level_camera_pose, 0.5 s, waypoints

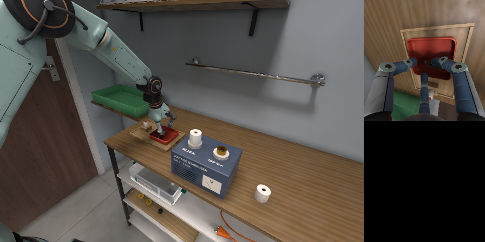R -75 424 670, 18 94 28, -90 27 -34, 36, tips 0 -26 146, 22 13 146, -22 13 146. Base. Camera 486, 1 50 87, 100 -2 0
R481606417518594528410527466036t500500500i500500500m500500500 B500500500

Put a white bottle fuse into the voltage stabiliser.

R470600424510598516418517446039t500498500i502501500m498501500
